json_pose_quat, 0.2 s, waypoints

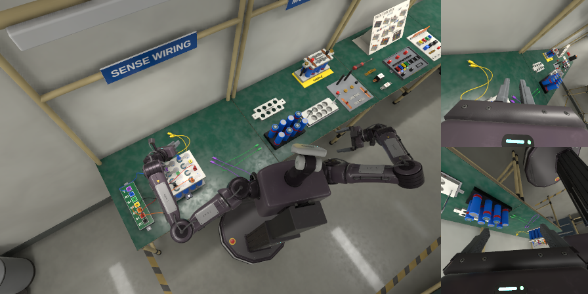R 268 -418 286, 23 63 -74, -94 34 0, 110. L 403 473 302, 66 -56 -51, -25 -80 54, 21. Base. Camera -216 444 1560, 40 -14 -91, -20 -98 7
{"right": {"position": [0.268, -0.418, 0.286], "rotation": [0.294, -0.537, 0.764, 0.204], "gripper": 0.110}, "left": {"position": [0.403, 0.473, 0.302], "rotation": [0.316, 0.869, -0.008, 0.380], "gripper": 0.021}, "base": [0.000, 0.000, 0.000]}

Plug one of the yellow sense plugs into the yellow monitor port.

{"left": {"position": [0.427, 0.475, 0.292], "rotation": [0.338, 0.879, 0.132, 0.309]}}
